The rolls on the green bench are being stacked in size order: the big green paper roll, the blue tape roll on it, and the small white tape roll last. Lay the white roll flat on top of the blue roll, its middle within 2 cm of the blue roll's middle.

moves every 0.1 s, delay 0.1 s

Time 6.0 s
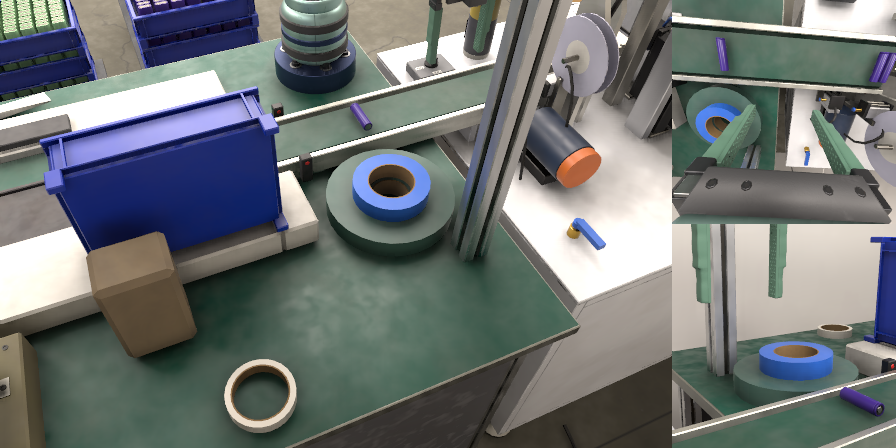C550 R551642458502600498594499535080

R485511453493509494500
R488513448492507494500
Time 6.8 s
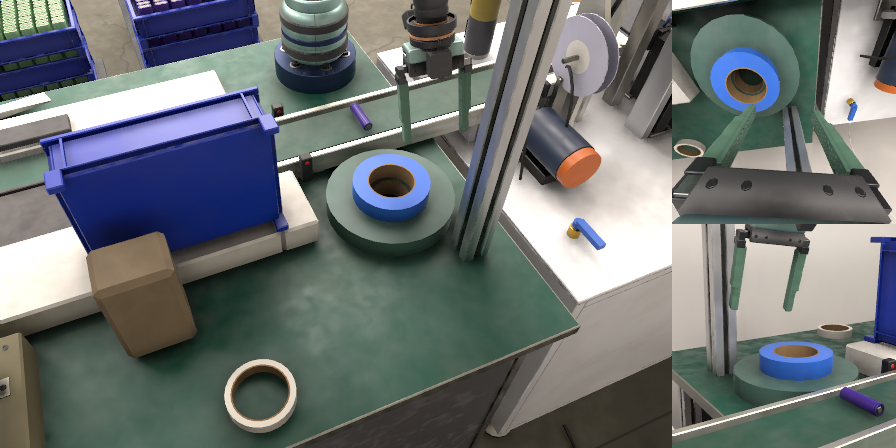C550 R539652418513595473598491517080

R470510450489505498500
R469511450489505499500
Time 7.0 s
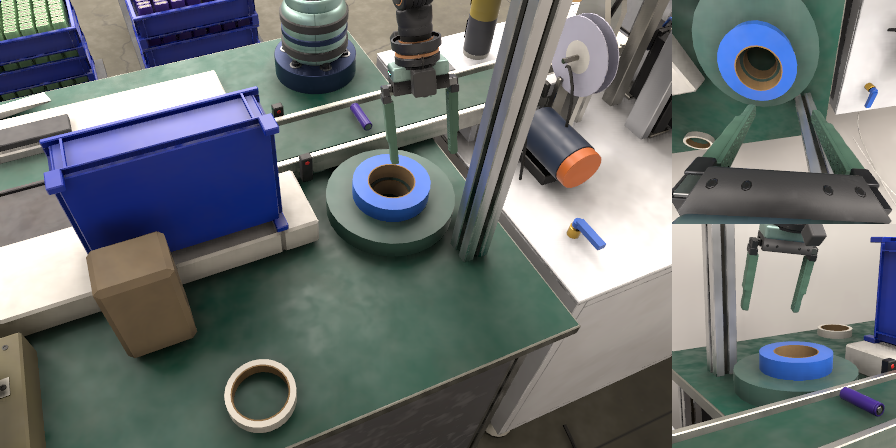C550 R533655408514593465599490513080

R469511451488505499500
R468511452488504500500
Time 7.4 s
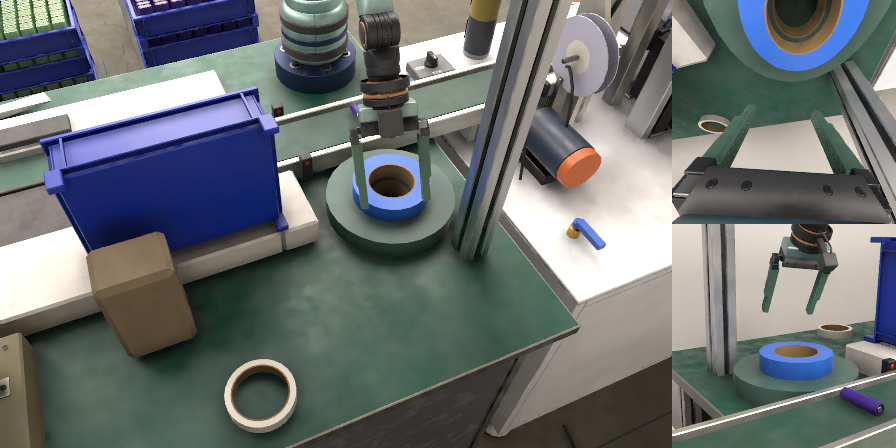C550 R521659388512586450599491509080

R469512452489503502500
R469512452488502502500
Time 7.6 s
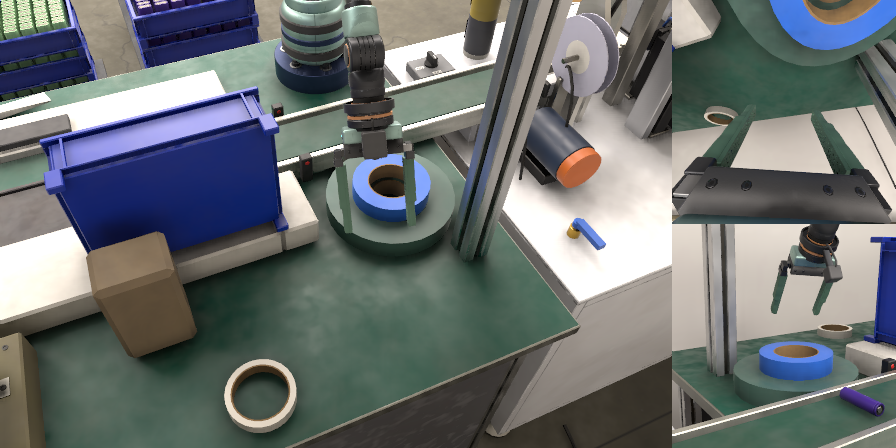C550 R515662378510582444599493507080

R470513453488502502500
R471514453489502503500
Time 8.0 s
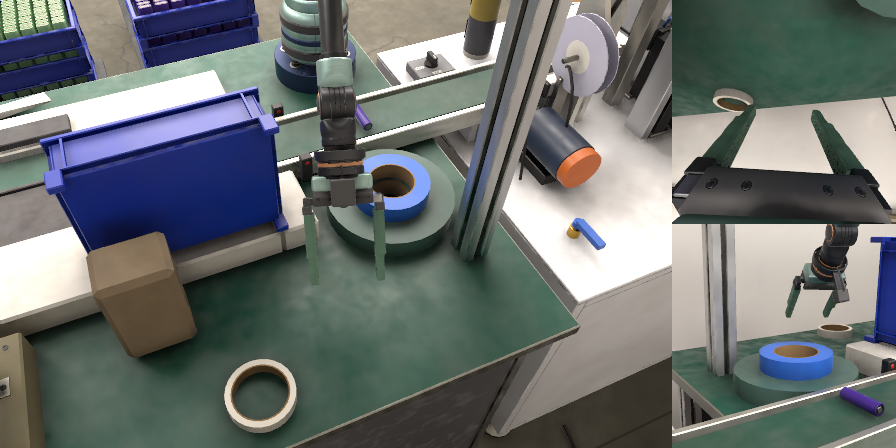C550 R503668359505573432600497505080

R476517454493502502500
R479519457496503501500
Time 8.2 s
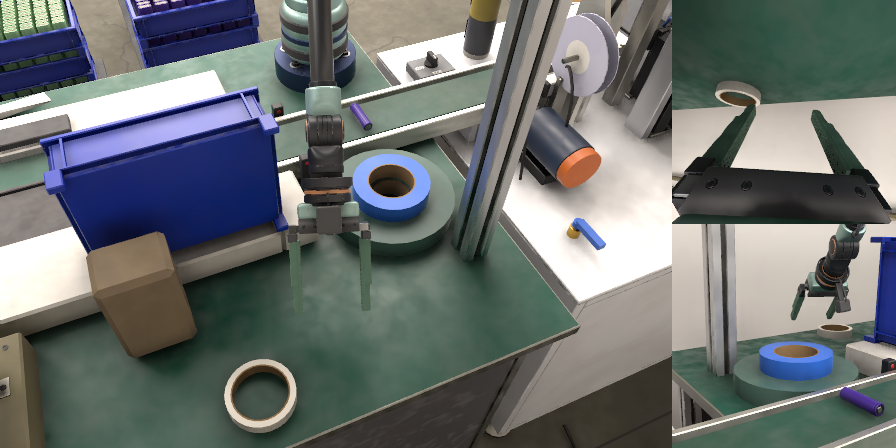C550 R497671349503569427600499504080

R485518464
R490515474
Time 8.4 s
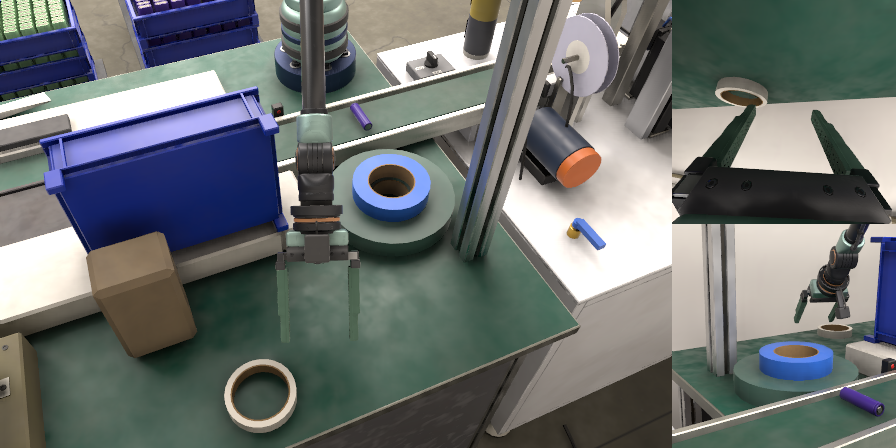C550 R494675340501567426600500501080

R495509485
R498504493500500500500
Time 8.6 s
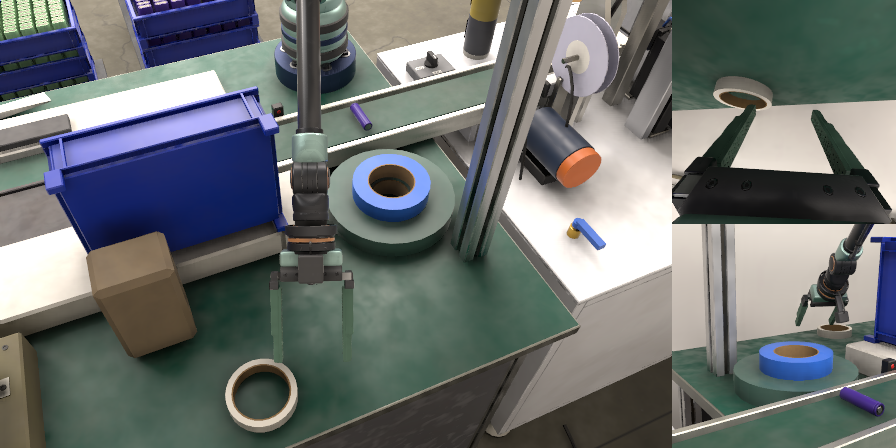C550 R492678336501567426600500501080

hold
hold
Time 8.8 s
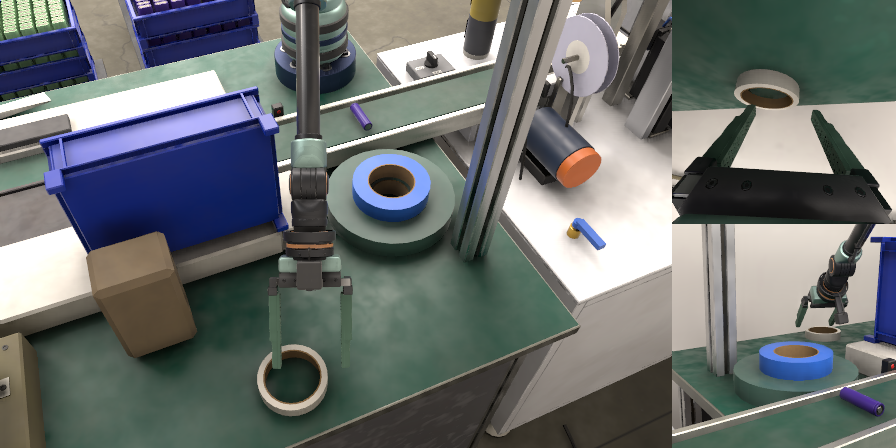C550 R492678335500567426600500501080

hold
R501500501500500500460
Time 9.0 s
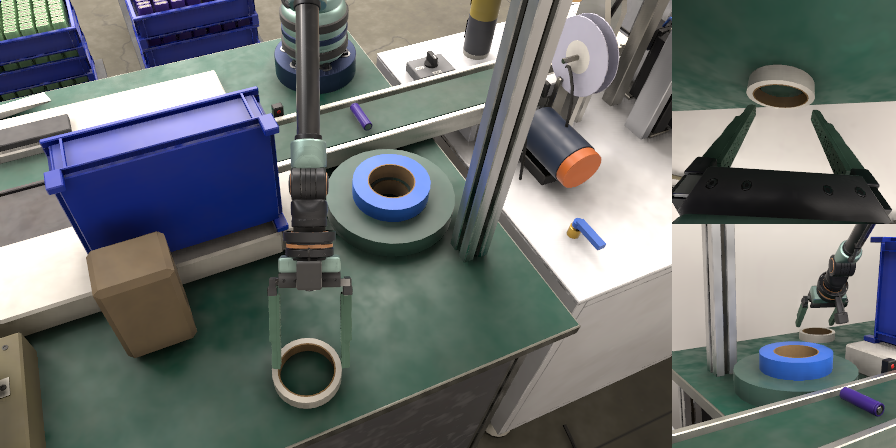C550 R491678335500567426600500501080

R507498506502499500500
R513496511505498500500
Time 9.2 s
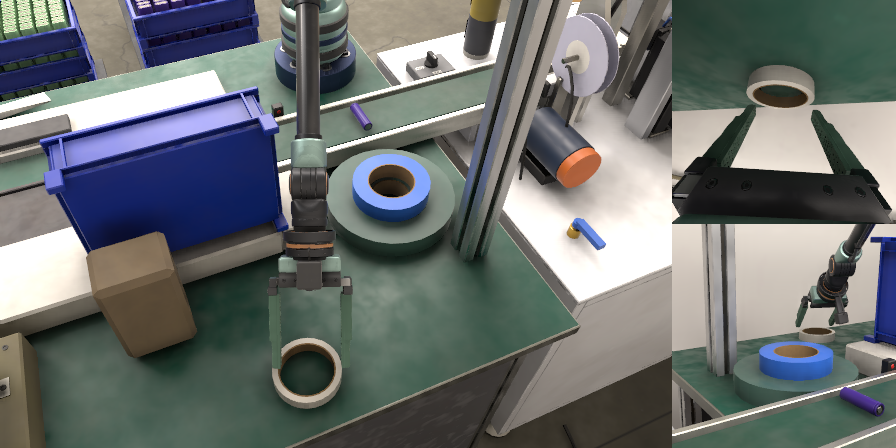C550 R492679335501567426600500501080

R517495514507497500500
R518498515507497500500
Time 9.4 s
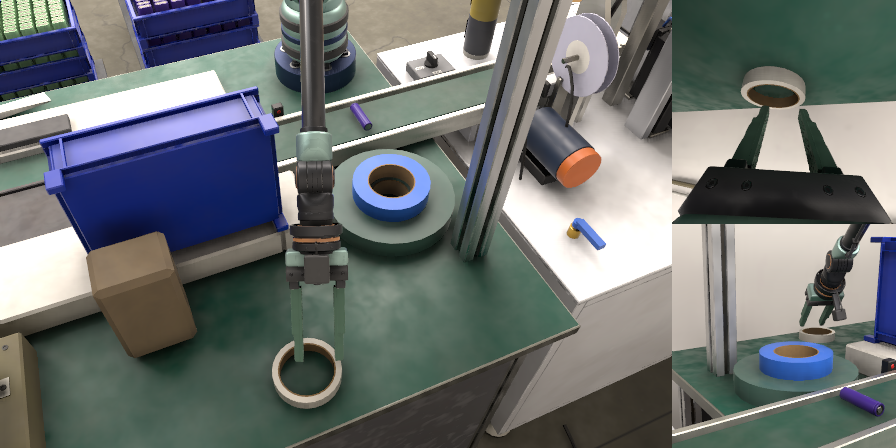C550 R495677338502570429600500503040

R514505507507498500500
R509511497506499500500
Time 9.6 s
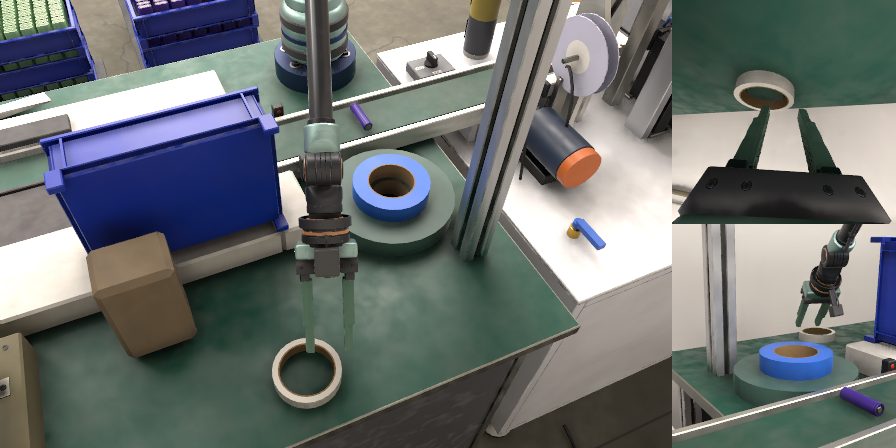C550 R499677341503574433600500505040

R505516490
R503517487
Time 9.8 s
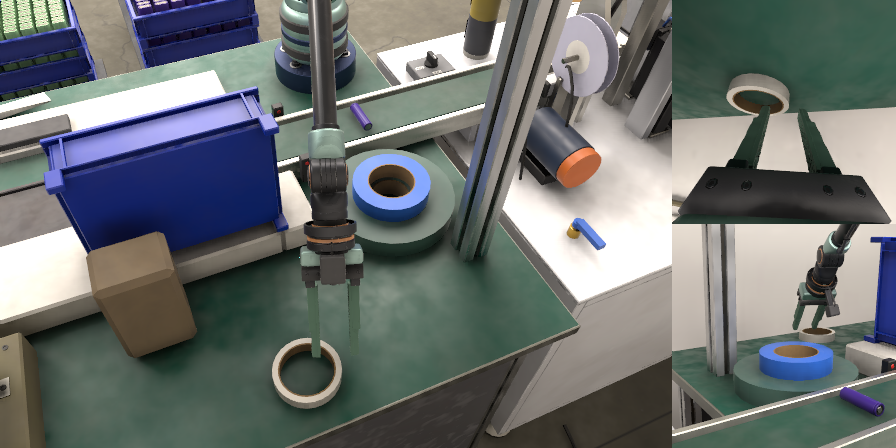C550 R500680339503577436600500505040

R501516487
R501512490
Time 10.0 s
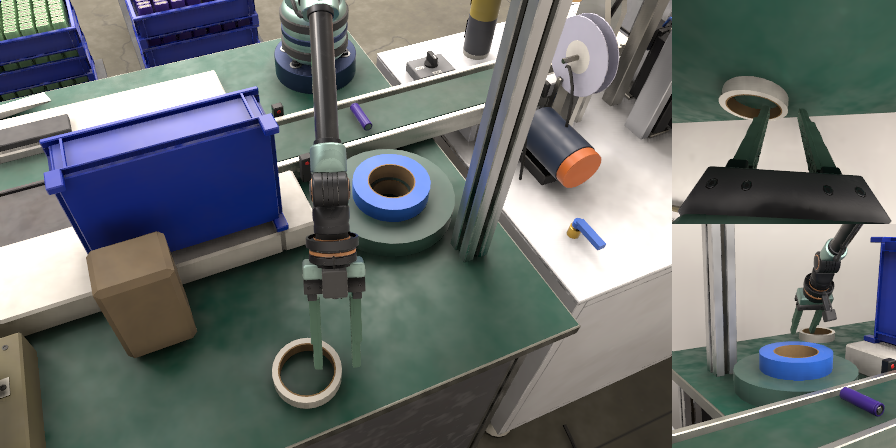C550 R500684336504577436600500505040

R500507494
R500502498
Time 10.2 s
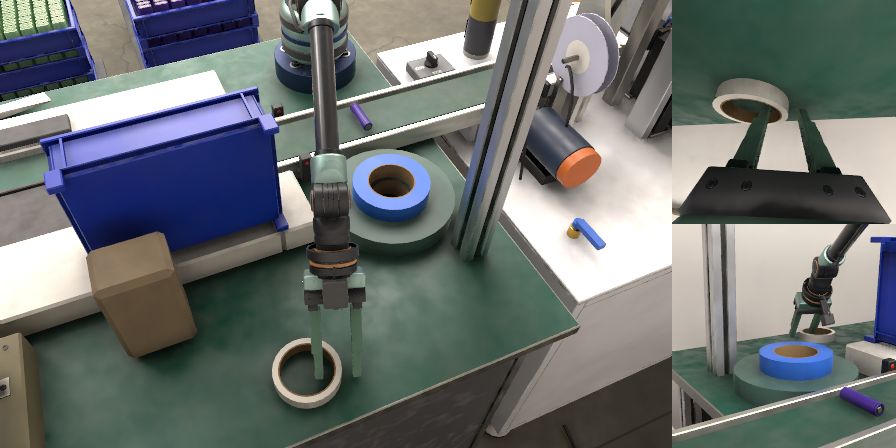C550 R501686334504577436600500505040

hold
R500499500500500500460
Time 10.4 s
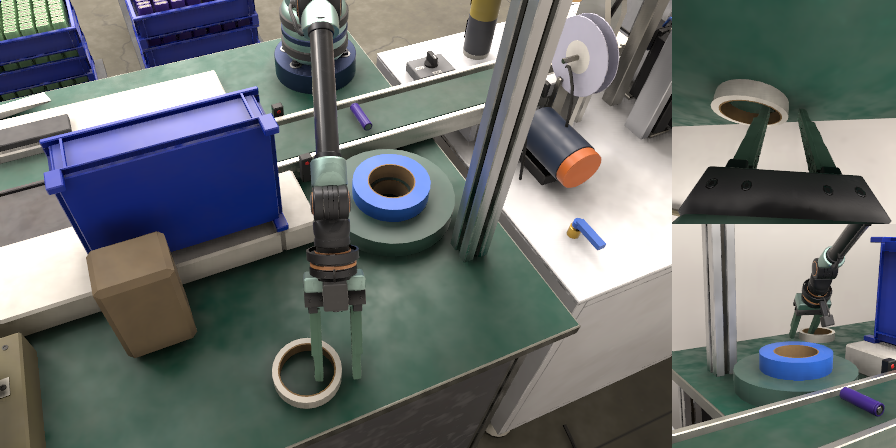C550 R501686334504577436600500505040

hold
hold
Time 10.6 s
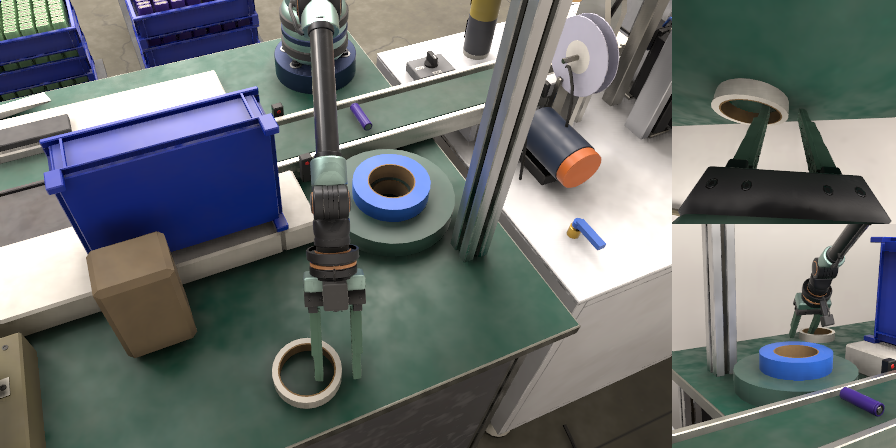C550 R501686334504577436600500505035

hold
hold
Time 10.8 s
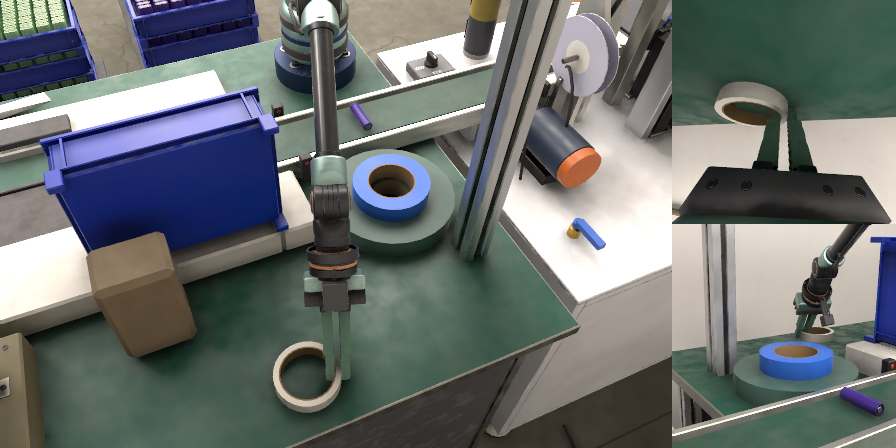C550 R501686334504577436600500505009

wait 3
R502494506
R505488513500499500500
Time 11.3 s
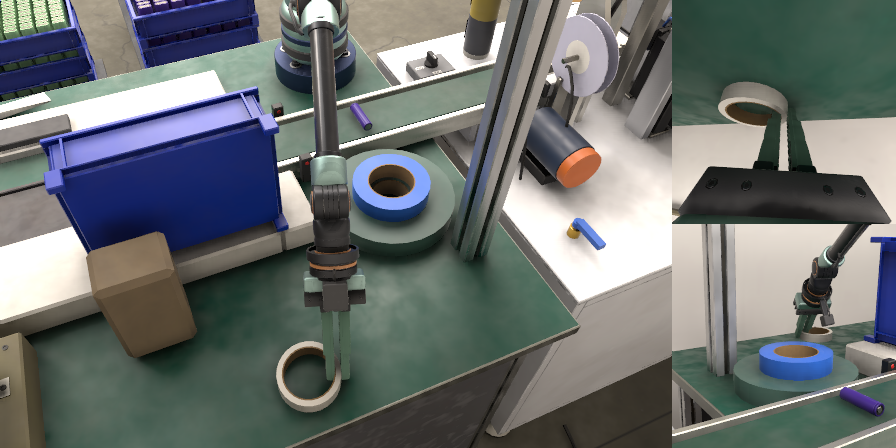C550 R501686334504577436600500505008

R510482524500498500500
R513482534500497500500
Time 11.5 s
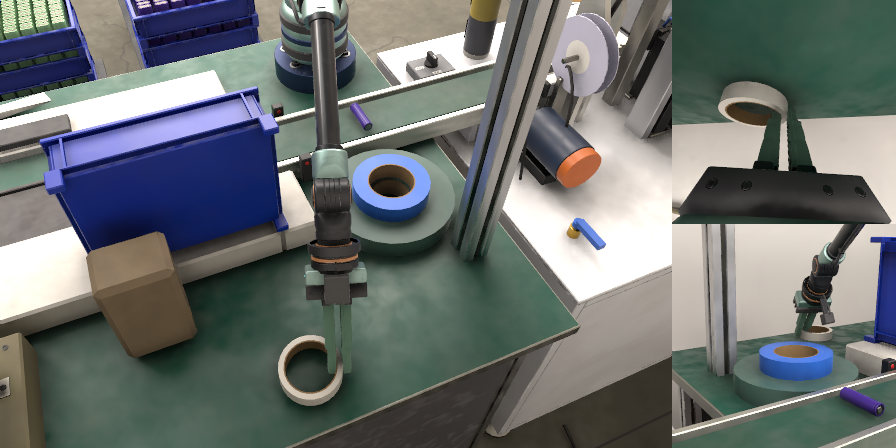C550 R501684337504577436600500506008

R516482541500496500500
R518484544500496500500
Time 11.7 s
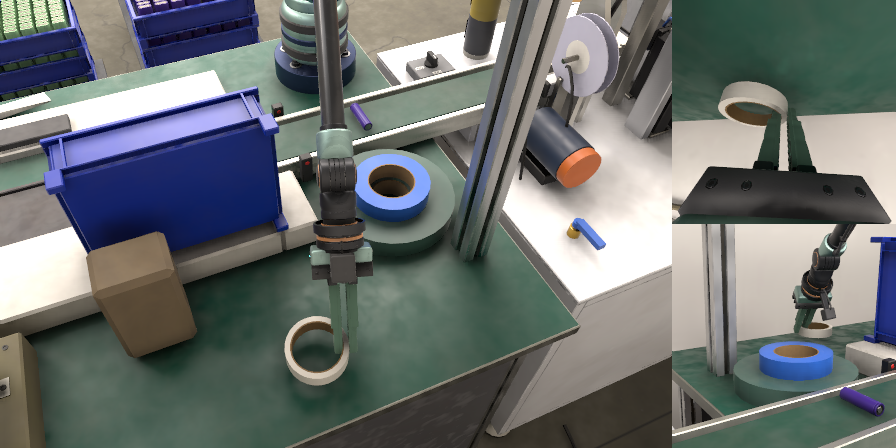C550 R504680344505576436600500508008

R519485546501496500500
R519486547501495500500
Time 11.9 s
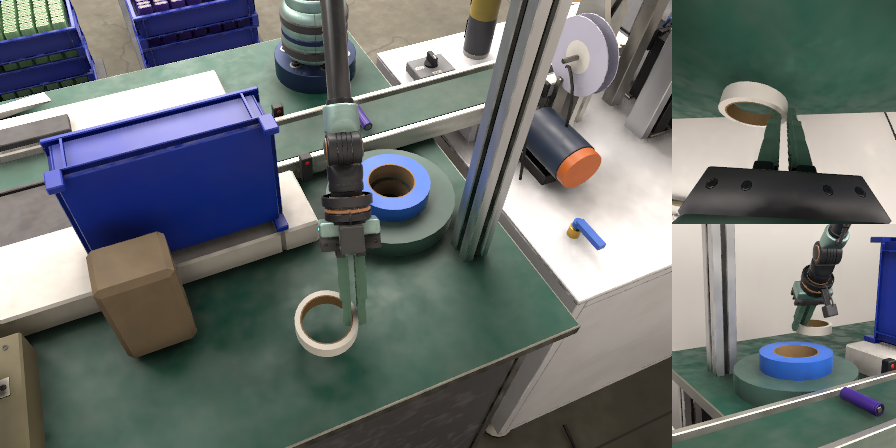C550 R508677353507576435599500510008

R519486547501495500500
R520487547500495500500
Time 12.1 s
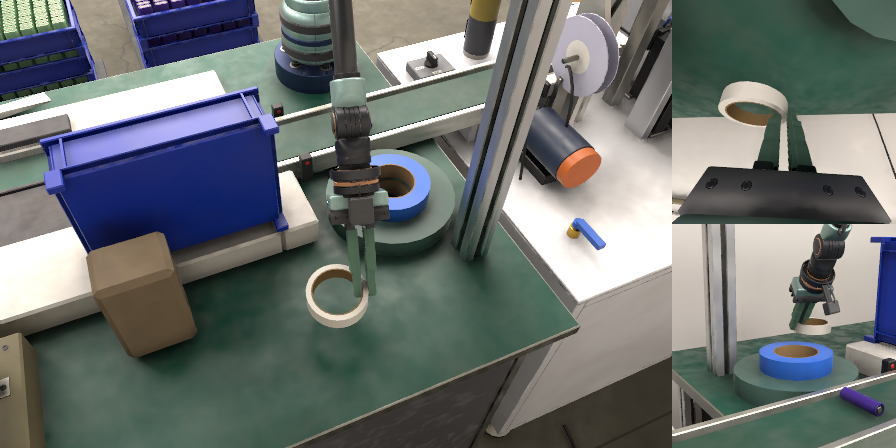C550 R511674363509576436599500513008

R519487547500495500500
R520488547501494500500
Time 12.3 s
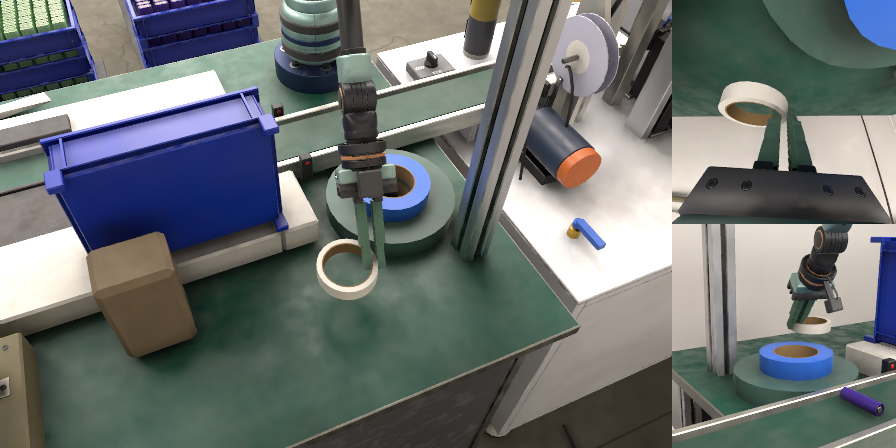C550 R515671372511576436599500517008

R520489547501494500500
R521491548500493500500
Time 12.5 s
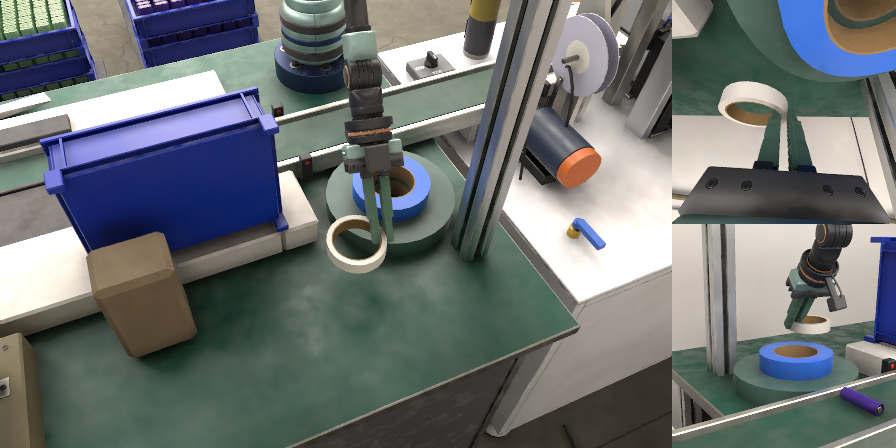C550 R519668382513576437598500521008

R521493549500492500500
R521496548500492500500
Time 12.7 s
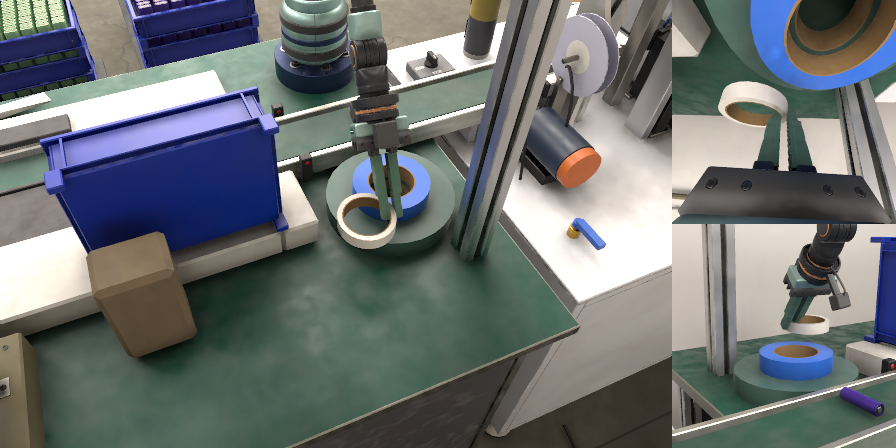C550 R523666392516576437597500525008

R520498546501492500500
R520499544501492500500
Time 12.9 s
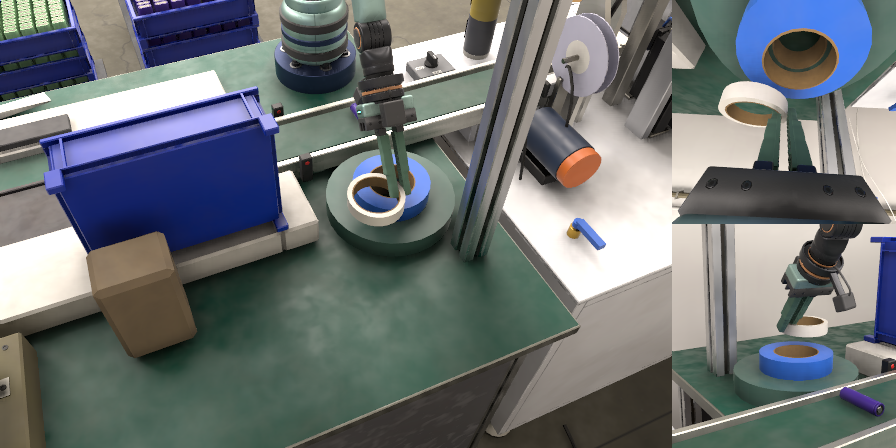C550 R527665402520576438595500531008

R517501536500493500500
R512502525500495500500
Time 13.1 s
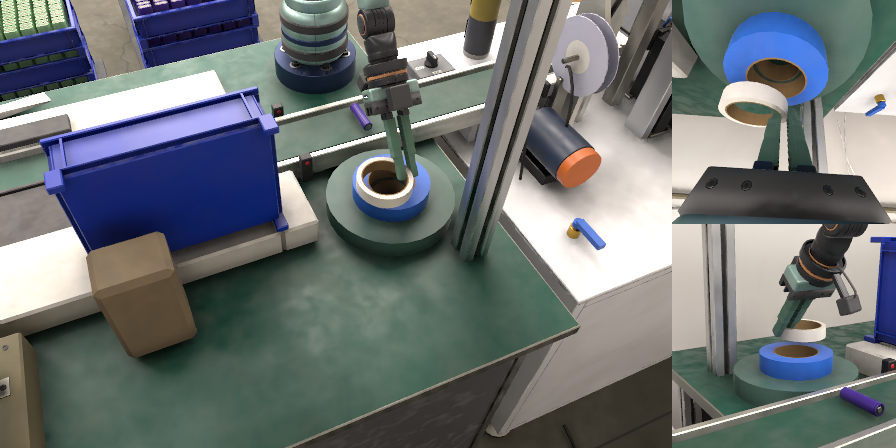C550 R531665412523577440593500536008

R508502513
hold
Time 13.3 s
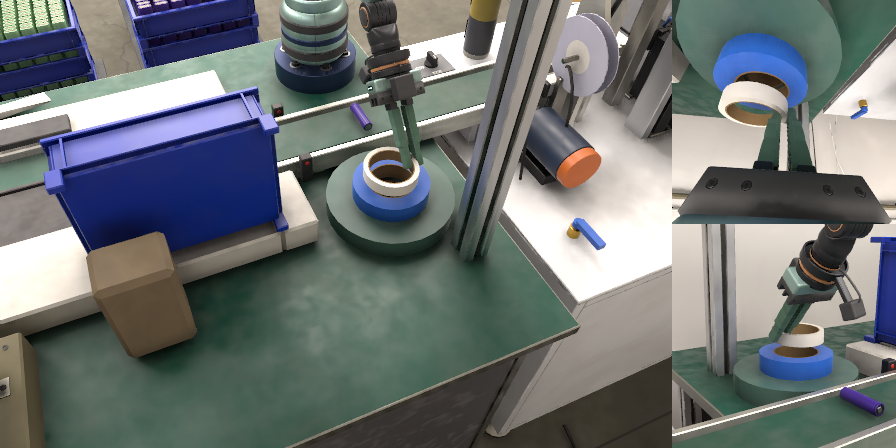C550 R533666417525576441592500540008

hold
R500500500500500500500
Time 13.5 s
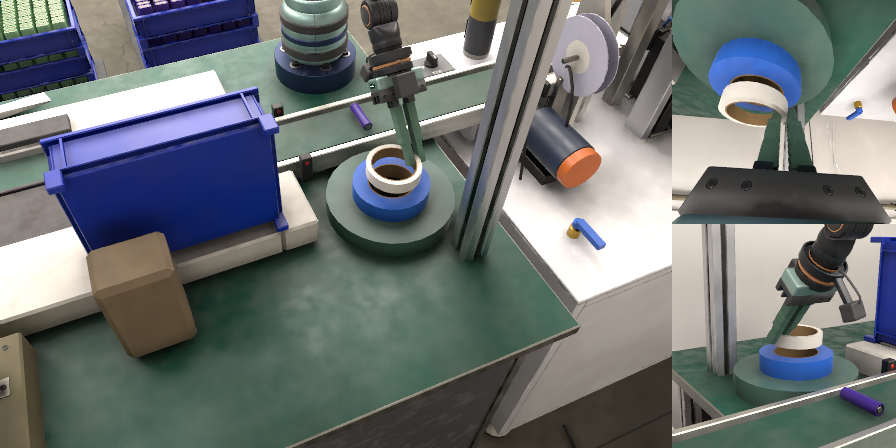C550 R534666418526577441592500540008

hold
R500505500
R500510499
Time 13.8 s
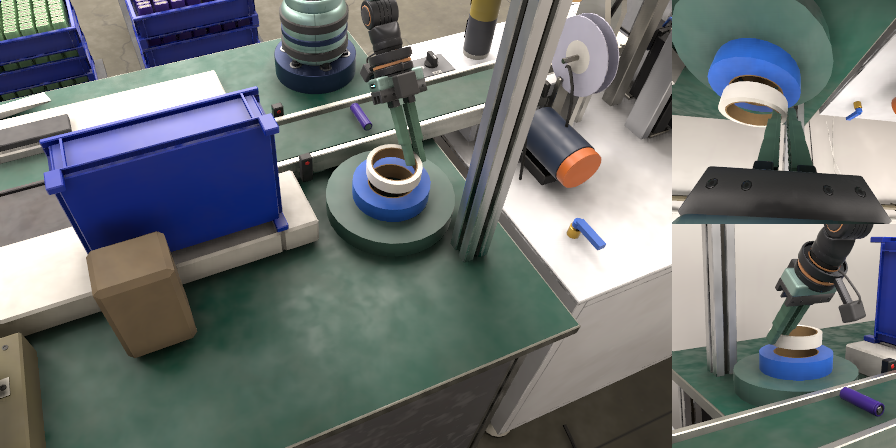C550 R534666418526577441592500540008

R500511499
R500509499
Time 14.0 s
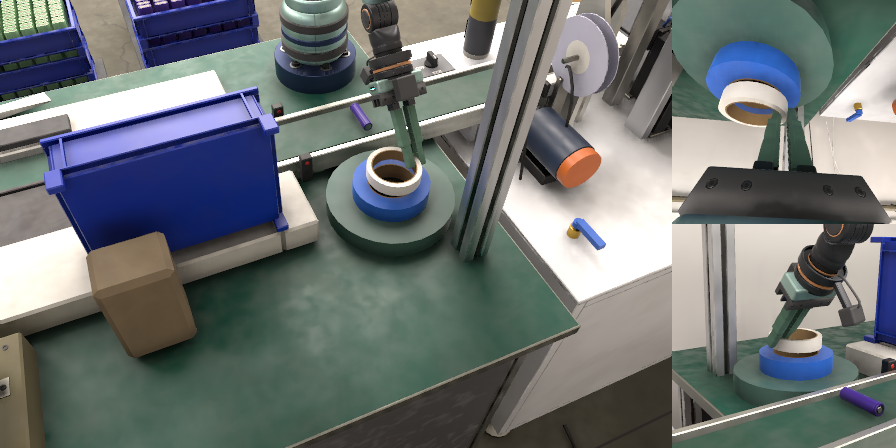C550 R534668418526577441592500540008

R500505500
hold
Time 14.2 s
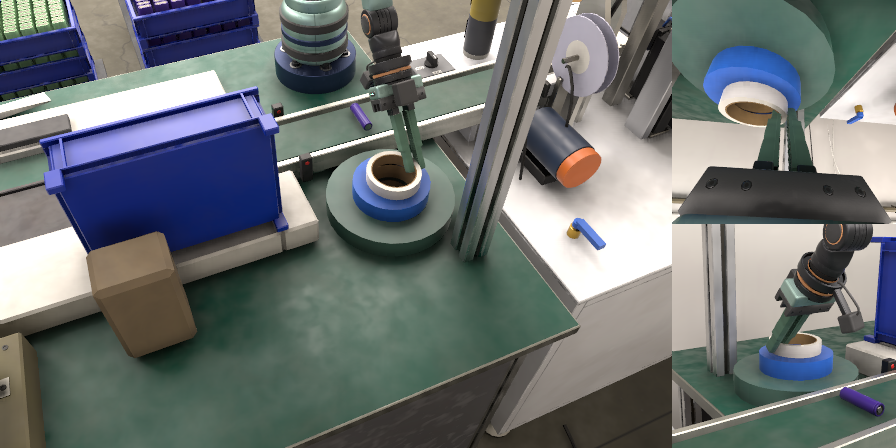C550 R534670418526577441592500540008

hold
R500501500500500500532
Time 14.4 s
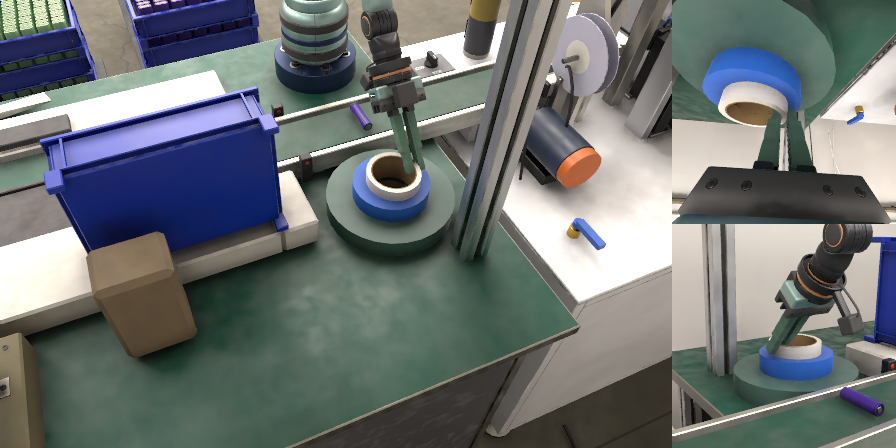C550 R534670418526577441592500540008

R500499500500500500540
R499494502500500500540
R498486504500500500540
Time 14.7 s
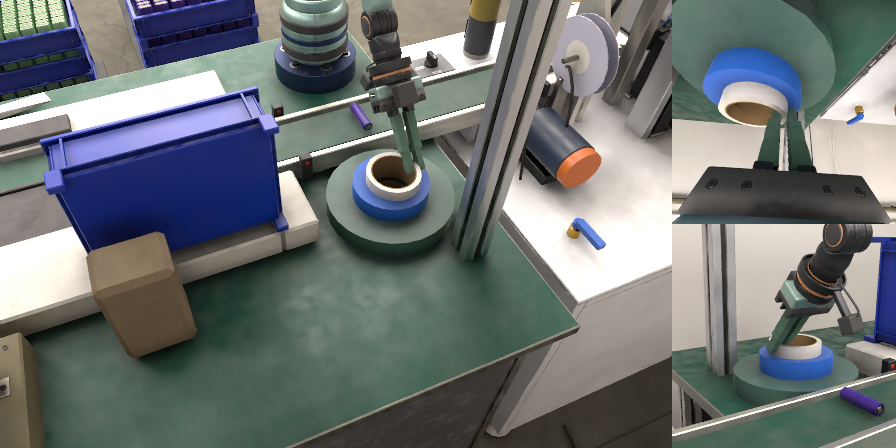C550 R534670418526577441592500540020

R498475505500500500533
R498466505
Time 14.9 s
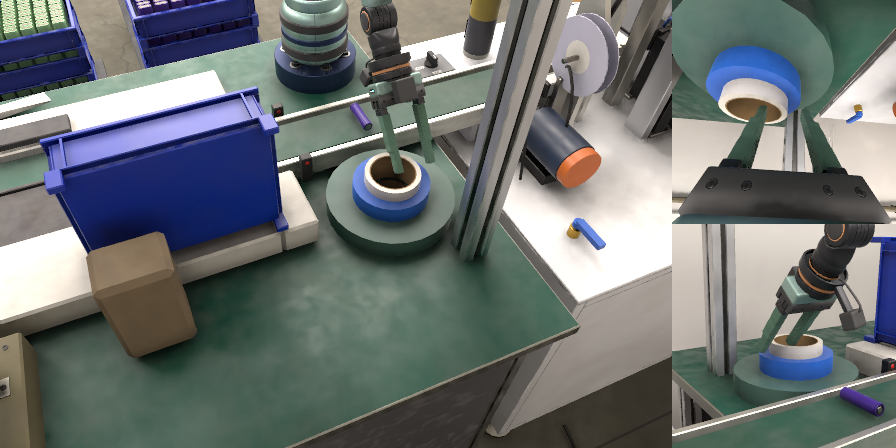C550 R534667419526577441592500540048

R499462504
R499463502
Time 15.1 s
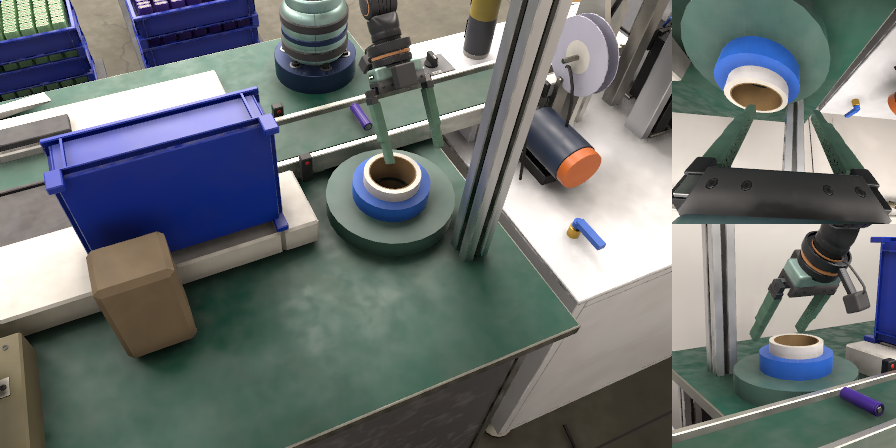C550 R533660420526577441592500540080

R500470500
R500479499
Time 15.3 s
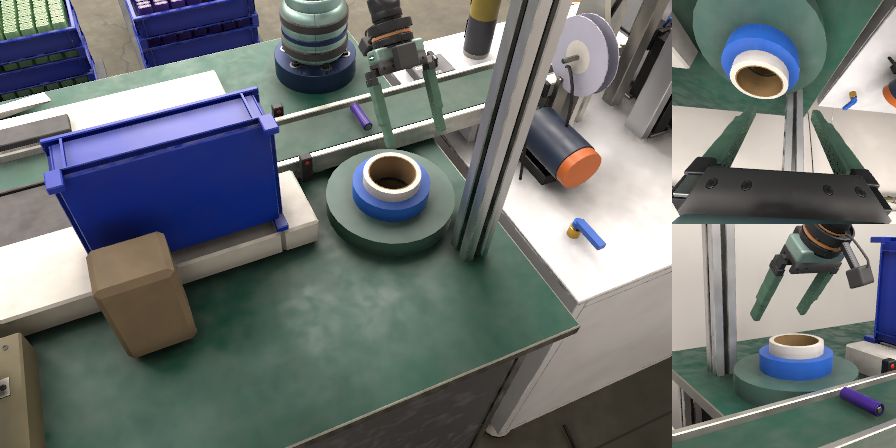C550 R533653421526577441591500540080

R501490499
hold
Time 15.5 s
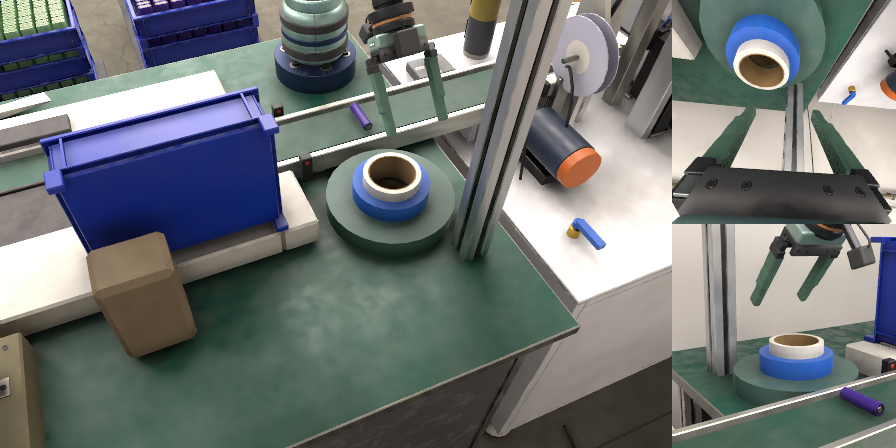C550 R533648421526577441592500540080

R500500500
hold
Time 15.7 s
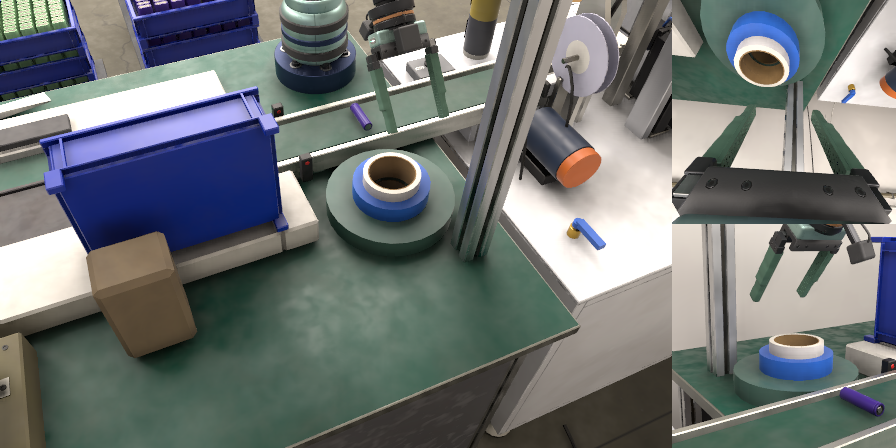C550 R533647420526577441591500540080

hold
hold
